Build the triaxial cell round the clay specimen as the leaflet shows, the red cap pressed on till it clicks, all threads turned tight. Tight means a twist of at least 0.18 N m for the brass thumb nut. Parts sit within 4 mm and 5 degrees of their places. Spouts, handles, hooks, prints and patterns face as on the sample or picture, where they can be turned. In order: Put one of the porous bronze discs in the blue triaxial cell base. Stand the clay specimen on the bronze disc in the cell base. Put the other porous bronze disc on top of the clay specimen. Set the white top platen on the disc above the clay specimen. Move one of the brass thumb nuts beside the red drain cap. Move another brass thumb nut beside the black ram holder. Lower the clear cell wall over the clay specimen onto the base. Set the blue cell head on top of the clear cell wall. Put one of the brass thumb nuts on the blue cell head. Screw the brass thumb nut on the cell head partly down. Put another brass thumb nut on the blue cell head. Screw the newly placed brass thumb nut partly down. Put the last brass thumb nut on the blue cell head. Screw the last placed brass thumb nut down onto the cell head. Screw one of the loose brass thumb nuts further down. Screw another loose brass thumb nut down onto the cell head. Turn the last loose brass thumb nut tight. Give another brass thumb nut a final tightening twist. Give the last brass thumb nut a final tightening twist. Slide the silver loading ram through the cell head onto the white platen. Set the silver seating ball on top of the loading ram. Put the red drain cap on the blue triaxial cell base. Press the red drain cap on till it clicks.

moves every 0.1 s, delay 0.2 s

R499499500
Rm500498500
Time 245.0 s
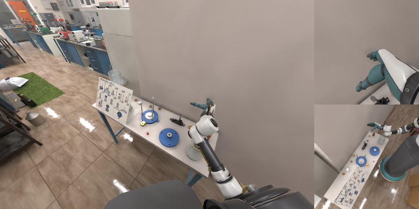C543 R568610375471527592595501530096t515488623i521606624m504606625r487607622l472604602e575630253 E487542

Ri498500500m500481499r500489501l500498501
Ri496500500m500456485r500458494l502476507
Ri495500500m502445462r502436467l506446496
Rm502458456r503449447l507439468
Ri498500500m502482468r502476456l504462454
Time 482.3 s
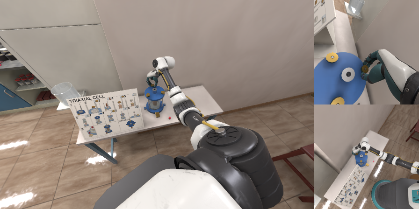C550 R491631408501600501410501543025t515526625i524566625m507566625r490540566l479539560e534603326 E465550

R498497498501561501500r500500497
R498497499500563500500t504524492i498487497m500490497r500500497l501501497
R498497499500563500500t504522493i498488497m500491497
R498497499500563499500t504520493i498489497m500492497r500500497
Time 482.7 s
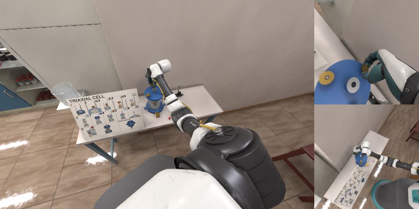C550 R492631408501600499451501587019t514530623i524565625m506563624r490540563l479539557e529612318 E465550

R498497499501563499500t503512496i499494498m500495498r500500499
R498497499501563499500t501502500i500499500m500499500r500500501l500500501
R498497499501545499500t500499500i500502500m500502500
R498497499500504500500t500497500i500504500m500504500
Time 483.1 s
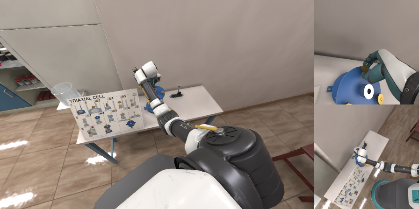C550 R492631408500600499530501595020t513529624i524564625m506563624r491540560l479540554e512611315 E465550

R499498499500464500500t501497500i500505500m500504500
R501497499500443500500i500503500
R501497498500439500500t501499500i500501500m500501500
R500497498500438500500t501499500m500501500r500500502l500500502
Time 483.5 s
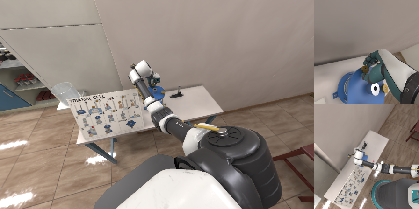C550 R492631408500600499546501589027t513526624i524568625m506567624r491540562l479540556e509609315 E465550

R499498498500437500500t501499500m500501500
R499498499500438501500
R499498499500439501500t501504500i500496500m500496500r499500503l500499503
R500498499500441501500
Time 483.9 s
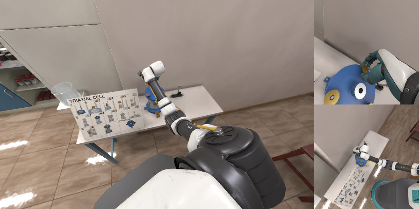C550 R492631408502600500467501595029t514525624i524569625m506569625r491540563l479540557e526613317 E465550

R500497499500447501500i500496500
R500497499500466501500t500505499i499499500m500501500l500501500
R499497499499485501500t501515496i499495498m500496498r500500497l501501498
R499498498t502526491i498490496m499491496l501500497
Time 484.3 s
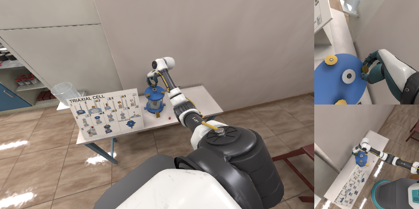C550 R491631408502600501411501545024t516526624i524566625m506565625r490540566l479539560e534604325 E465550

Rt502527490i499490496m499490496l501500497
Rt502528489i499488496m499489496r500500497l501500497
R498497499500514500500m500489496
R498497499500534500500t502527490r500500497l500500498
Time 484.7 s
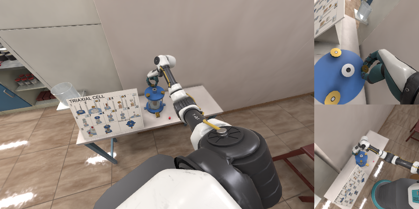C550 R492631408501600500405501532020t516529624i523564624m506564624r490540563l479539557e533601327 E465550

R498497499500551500500t501523492i498490498m500491497r500501497l500500498
R499497499500559500500t501520493i498493498m500493497l500500498
R499497500500562500500t501517495i499494499m500494498r500501497l500501498
R499498500501564500500t501513497i499496499m500496499l500501498
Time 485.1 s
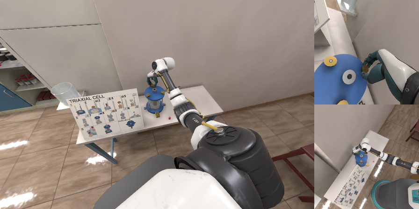C550 R491631408501600500422501563019t516529624i524563624m506564624r490540560l479540554e534607322 E465550

R499498500501563500500t501511497r500501498
R499497499501564499500t501510498i499498499m500497499l500501499
R499497499500563499500t501505499i500499500m500498500
R499498499500563499500t500501500i500499500m500499500r500500501l500500501
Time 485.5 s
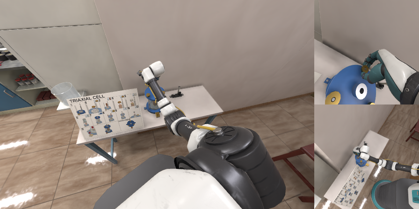C550 R492631408500600499492501600021t515528624i523564625m506564624r490541557l478541552e521613315 E465550

R499497499501552499500t500498500i500501500m500502500r500499501
R499498498501532499500t500496500i500504500m500504500
R499499498500502499500
R500499498500471500500
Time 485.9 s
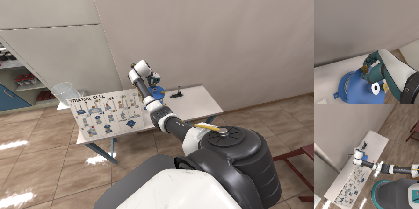C550 R492631408500600499564501577023t514527624i523564625m506565625r490541557l478541552e505605317 E465550

R501499498500450500500t501498500r500500502l500500501
R502497498501441500500i500501500m500501500l501499504
R501497498500438500500i500502500r500501504l500499503
R500498499500437500500t500501500m500501500r500500504l500500503
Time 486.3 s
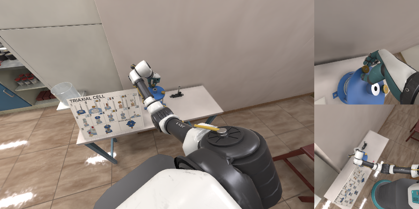C550 R492631408500600499545501589030t515524624i523568625m506569625r490541558l478541553e509609315 E465550

R499498499500438501500t500501500r500500504l500500503
R499498499500438501500r500500502l501500502
R499497498500438501500t500505500i500496500m500496500r500499503l501499503
R499497499500441501500
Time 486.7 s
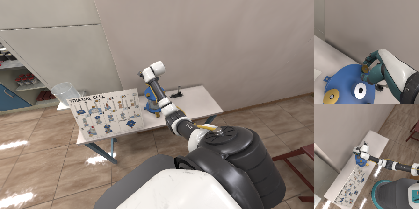C550 R492631408502600500466501594031t515523624i524570625m506570625r490541563l478540557e526613317 E465550

R499497499500454501500t500505500i500496500m500496500
R500497499500493501500t500504499i500499500m500499500
R499498498500530501500t501516496i499495499m500495498r500501498l500500498
R499498498500554501500t502526491i499490497m500490496r500500497l501500497
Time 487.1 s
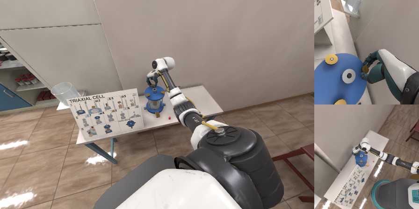C550 R491631408501600501411501545025t516526625i524566625m506566625r490540566l479539560e534604325 E465550

R498497498500561501500t502523492m500491496
R498497499500563500500t502521493i499490497m499490496r500500497l501501497
R498497499500563500500t502519494r500500497
R498497499500563499500t503517495i498492498m499491497l500500498
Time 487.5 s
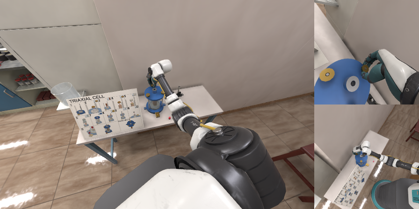C550 R491631408501600500446501584020t515530624i524565625m507565624r490540563l479539557e530611318 E465550

R498497499500563499500t502512496i499494498m500494498l500500499
R499497499500563499500t501504499i500498499m500498499r500500501
R499497499501556499500t500499500i500501500m500501500l500500501
R499497499501518499500t500497500i500503500m500503500
